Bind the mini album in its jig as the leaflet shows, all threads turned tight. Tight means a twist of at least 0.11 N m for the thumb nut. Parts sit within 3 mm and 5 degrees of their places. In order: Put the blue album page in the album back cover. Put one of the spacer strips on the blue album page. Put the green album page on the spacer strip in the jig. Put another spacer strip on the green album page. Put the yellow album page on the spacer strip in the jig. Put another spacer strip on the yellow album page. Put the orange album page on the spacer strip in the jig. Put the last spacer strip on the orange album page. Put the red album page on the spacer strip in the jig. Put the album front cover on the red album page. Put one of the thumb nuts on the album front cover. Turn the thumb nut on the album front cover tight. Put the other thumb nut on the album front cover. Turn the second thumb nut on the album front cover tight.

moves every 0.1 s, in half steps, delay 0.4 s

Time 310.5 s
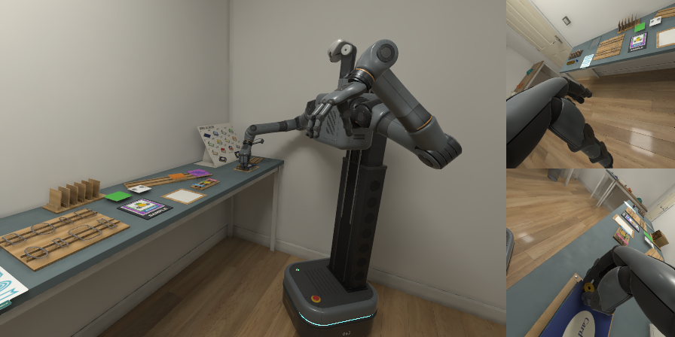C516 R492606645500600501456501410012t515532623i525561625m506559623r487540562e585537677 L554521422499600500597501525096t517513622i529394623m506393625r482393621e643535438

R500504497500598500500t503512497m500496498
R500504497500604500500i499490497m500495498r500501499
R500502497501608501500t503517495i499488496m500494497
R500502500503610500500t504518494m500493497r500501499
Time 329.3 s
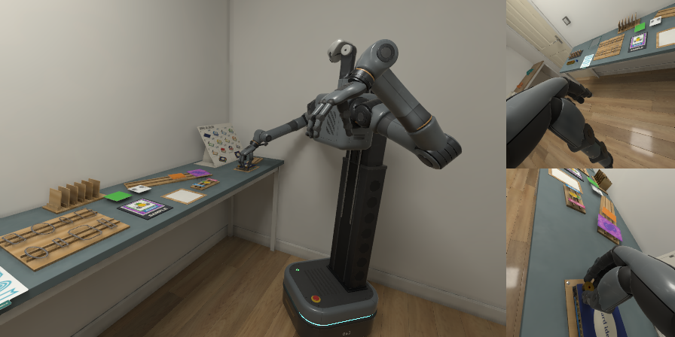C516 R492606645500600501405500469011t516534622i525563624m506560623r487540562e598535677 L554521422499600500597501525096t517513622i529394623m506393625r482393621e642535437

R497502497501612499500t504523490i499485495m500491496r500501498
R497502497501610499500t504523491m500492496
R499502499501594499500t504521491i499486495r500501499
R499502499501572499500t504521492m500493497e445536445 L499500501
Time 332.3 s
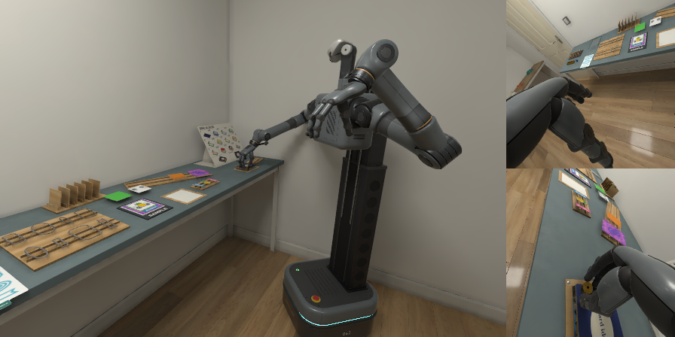C516 R492606645500600501413500450023t518527623i525567624m506566623r487541561e593526680 L555521422499600500597501525096t517513622i529394623m506393625r482393621e642535438

R501504501t501505498i500497499m500498499
R500504500500502500500t502516495i499491498m500494497r500500498
R500506500500524500500t503527489i499485496m500488494r500500497
R501504499500552500500t505535482i498481493m500484491
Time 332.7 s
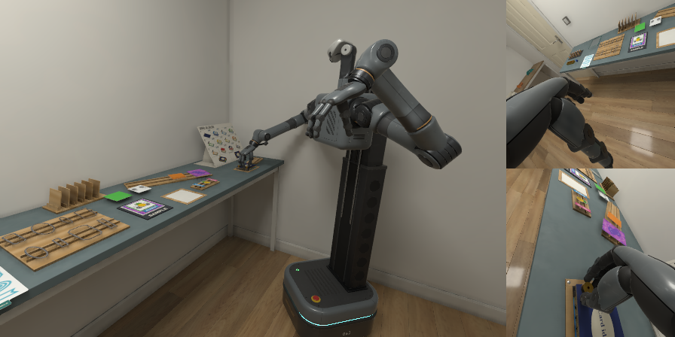C516 R492606645500600501413500450017t516531624i525565625m506563624r487541566e593527680 L554521422499600500597501525096t517513622i529394623m506393625r482393621e642535438

R501504499500578500500t506536482i498480493m500484492r500500497
R500504497500596500500r500500497
R499502496500606500500m500484492
R497502497501610501500t506534482r500500497
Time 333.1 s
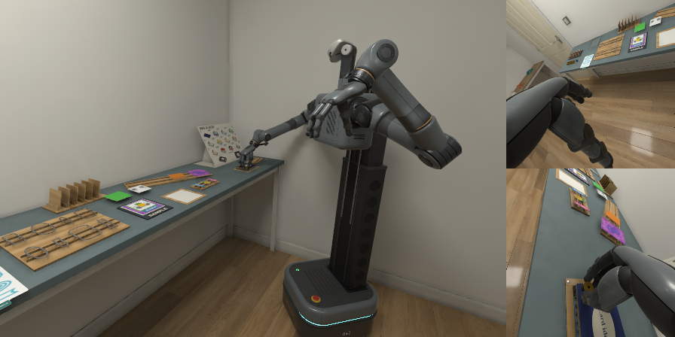C516 R493606645500600501408501461011t516534623i525564624m506560624r487541564e597533678 L554521422499600500597501525096t517513622i529394623m506393625r482393621e642535438

R497504497501612501500t506533483i498481493
R497502497500612500500t506532484i499482493m500485492r500501497
R497502497501596499500
R497502497501578499500t506530486i499483494m500486493r500501498
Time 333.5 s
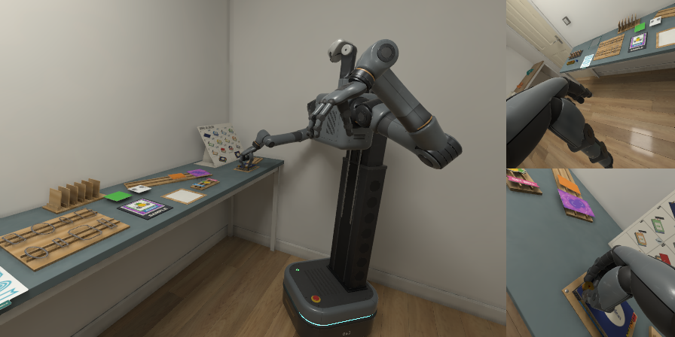C516 R493606645500600500404500530011t516535623i525563624m506560623r487541561e602559662 L555521422499600500597501525096t517513622i529394623m506393625r482393621e642535438

R499502499501548499500r500501499e459522465
Rr500501499
hold
hold
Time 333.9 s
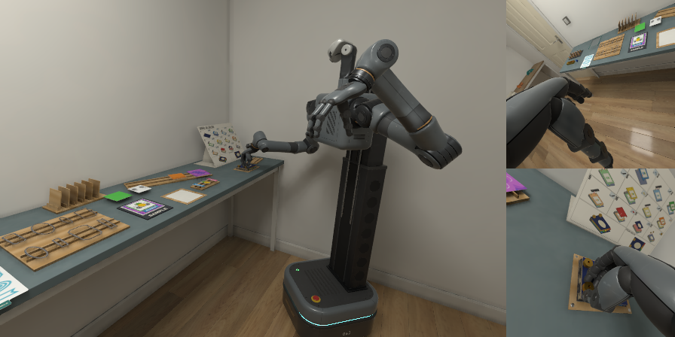C516 R493606644499600501450499587011t516535623i525563624m506560623r487542558e590574646 L554521422499600500597501525096t517513622i529394623m506393625r482393621e642535438

Rt504525489i499486495m500488495
Rt502511496i500494498m500495498
Rt500499500i500501500m500501500
Rt500499500
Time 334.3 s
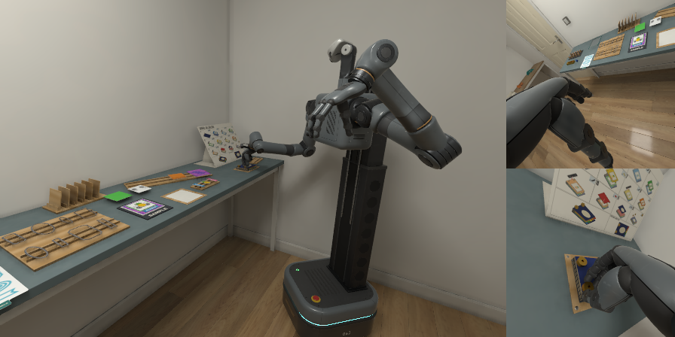C516 R493606644499600501463499593011t516535623i525564624m506560624r486543556e588575644 L554521422499600500597501525096t517513622i529394623m506393625r482393621e642535438

Rt500499500i500501500m500502500
Rt500499500i500502500m500502500
Rt500496500i500504500m500504500r500500501
Rt500493500i501505500m500505500r500499505
Rt500495500i501506500m500505500r500497506
R500500503m500502501r500498507
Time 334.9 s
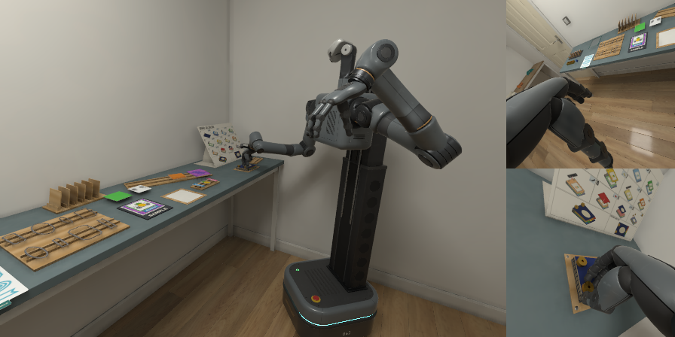C516 R493606644500600501463499593016t516532623i525566624m506563624r486543556e588575644 L554521422499600500597501525096t517513622i529394623m506393625r482393621e642535438

Ri500504501r500499505
Rt501500501i500503501
R500500500i500499500r500500502
R500500500500478500500i500499500
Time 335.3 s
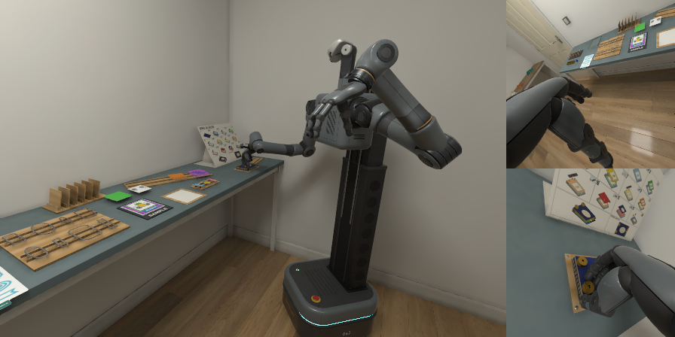C516 R493607644500600501463499593026t516526623i526570624m506568624r487540562e588575644 L554521422499600500597501525096t517513622i529394623m506393625r482393621e642535438

R500498500500450500500i500498500
R501496501499424499500i500498500
R503496503497404500500i500498500e564434577
R503498503499392501500i500497500
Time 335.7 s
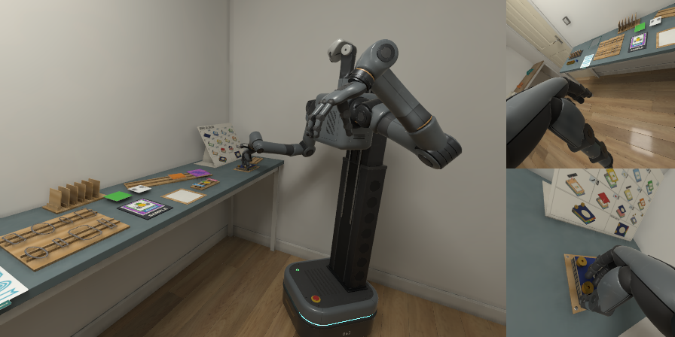C516 R493606644500600501461499592027t517526624i526572625m506567625r487540566e588575645 L554521422499600500597501525096t517513622i529394623m506393625r482393621e642535438

R501498501499388501500
R499498501499392501500
R499498501499394501500i500499500e484370582
R499498504499408501500
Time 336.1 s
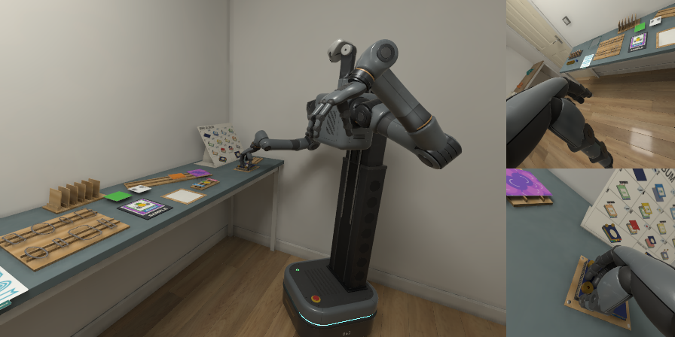C516 R493606645501600501416500554026t517526624i526570625m506567625r487540567e598566656 L554521422499600500597501525096t517513622i529394623m506393625r482393621e642535438

R499496504499424501500
R499496501499452501500
R497496500499480501500
hold
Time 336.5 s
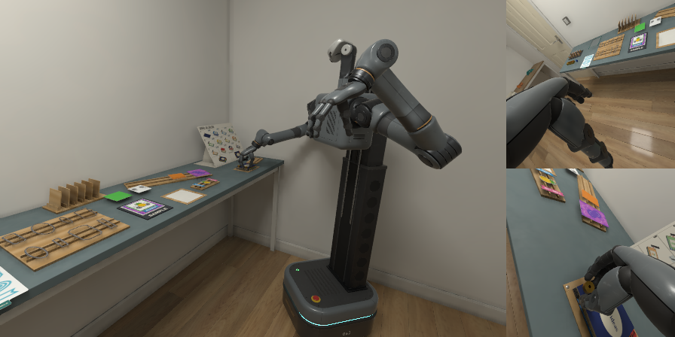C516 R493606645501600502403501477025t517526624i525568625m506567625r487540567e601543674 L554521422499600500597501525096t517513622i529394623m506393625r482393621e642535438

hold
R499502501t500502500i500499500m500498500
R499504501t500506500i500495500m500495500
R500504500m500494500
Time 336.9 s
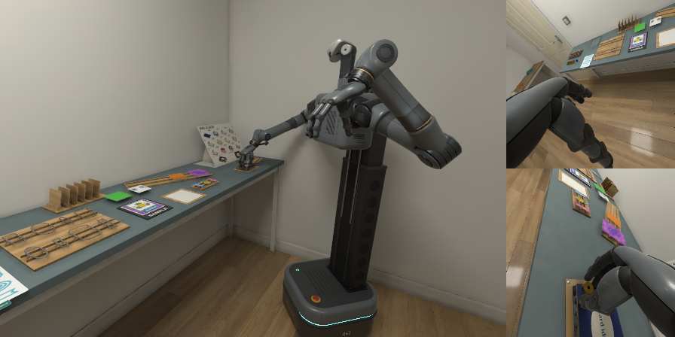C516 R492606645499600501413500450025t517526624i525568625m506567625r487540567e593526680 L554521422499600500597501525096t517513622i529394623m506393625r482393621e643535438

R501504499t500506500i500495500m500494500
Rt500502499i500499499m500499499
R501506501499504499500t502516495i499492498m500494497r500500499
R501506501499526499500t504529488i499485495m500487493r500500497
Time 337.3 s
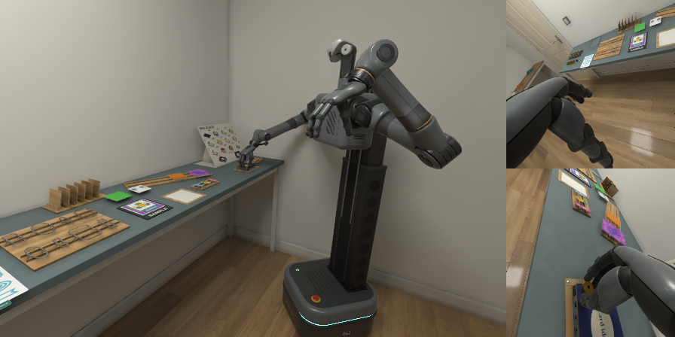C516 R492606645499600501413500450018t517530624i525565625m506563625r487540567e593527680 L554521422499600500597501525096t517513622i529394623m506393625r482393621e643535438

R501504499500554500500t505537481i498480492m500482491
R500504497500580500500i498480492r500500497
R500504497500598500500t506535482i498479492m500482491r500500497
R500502497500608500500t507535482r500500497
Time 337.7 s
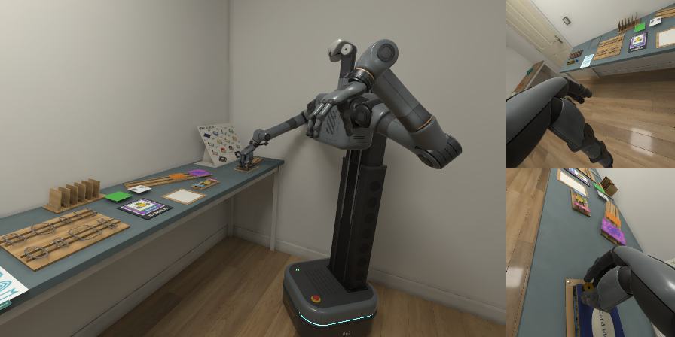C516 R492606645500600501412500453013t517534623i525564625m506561624r487540566e593527680 L554521422499600500597501525096t517513622i529394623m506393625r482393621e643535438

R499502499501610501500t507534483r500500497
R499502499503612500500t507533484i498481493m500483492r500500497
R499502499501610499500t508531485i499483493m500484492
R499502499500596500500t508530487i499483494m500485493r500501498e433562428
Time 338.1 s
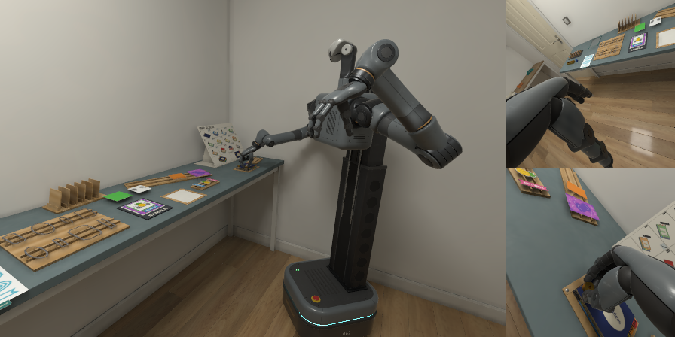C516 R493606645500600500402500522010t515535623i525563624m506561624r487540561e603554666 L555521422499600500597501525096t517513622i529394623m506393625r482393621e643535438

R499502499501576499500t508528487i499484494
R500502500501546499500t508528488m500486494r500501499
Rt508527489i499485495r500501499
Rr500501499
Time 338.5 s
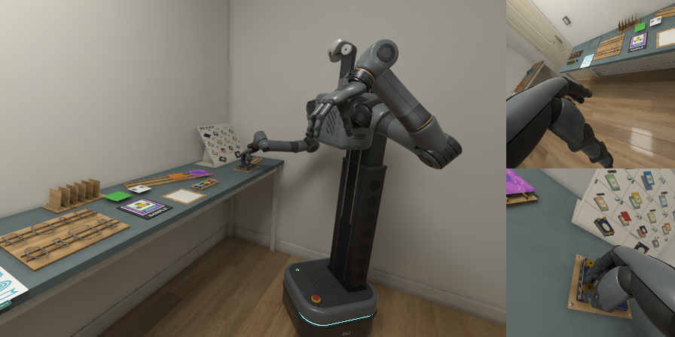C516 R493606644499600500439499579011t514535623i525562624m506561624r487540559e596569652 L554521422499600500597501525096t517513622i529394623m506393625r482393621e643535438

Rr500501499
Rt506522492i499488496m500489495
Rt502509498i500495499m500496499
Rt499500500i500501500m500501500r500499501
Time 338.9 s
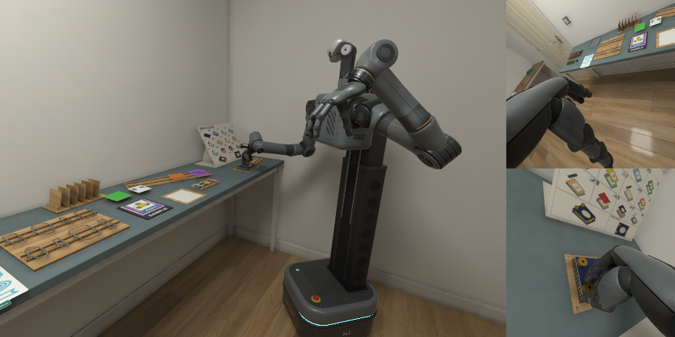C516 R492606644499600501463499593011t515534623i525562624m506561624r487542557e588575645 L554521422499600500597501525096t517513622i529394623m506393625r482393621e642535438

Rt500499500i500501500m500501500
Rt501499500i500502500m500502500
Rt501498500i500502500m500502500
Rt501494500i501506500m500505500r500500501
Rt501494500i501507500m500506500r500499505
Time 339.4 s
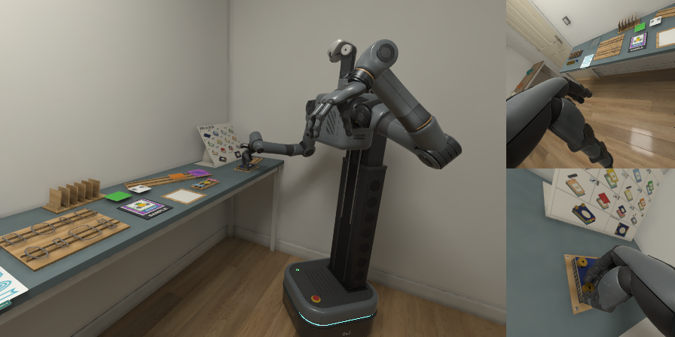C516 R492606644500600501463499593015t514532623i525564625m506563625r487541557e588575645 L554521422499600500597501525096t517513622i529394623m506393625r482393621e642535438

Rt501496500i501507500m500505500r500499505
Rt501499500m500504500r500499506
Rt501500500r500500505
R500500500
R500500500500498500500t501500500
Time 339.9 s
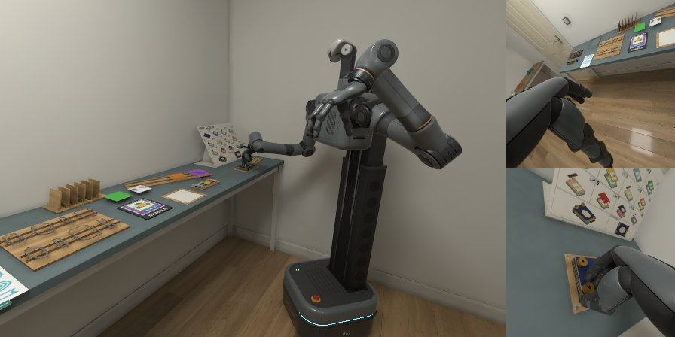C516 R493606644500600501463499593026t515527624i526569624m506568624r487541560e588575645 L554521422499600500597501525096t517513622i529394623m506393625r482393621e642535438

R500498500500480500500i500501501m500499501
R500496500500456500500i500500501m500498500
R500496503500432500500m500497500
R501496504500418500500i500497500e557444568
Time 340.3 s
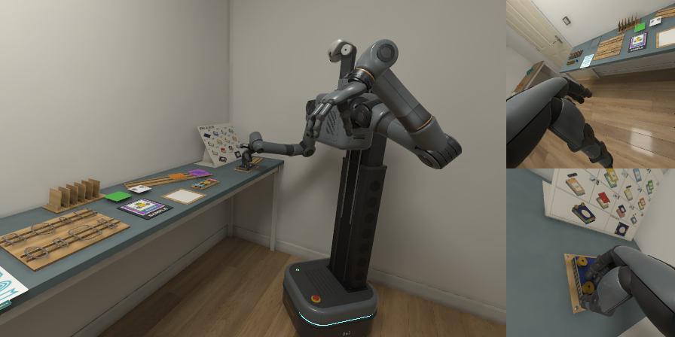C516 R493606644500600501463499593029t516526623i526572624m506571624r487540566e588575645 L554521422499600500597501525096t517513622i529394623m506393625r482393621e642535438

R503498503497410500500i500496499
R501498501497410500500
R499498501499420501500i500498500
R499498501500436503500e513436549
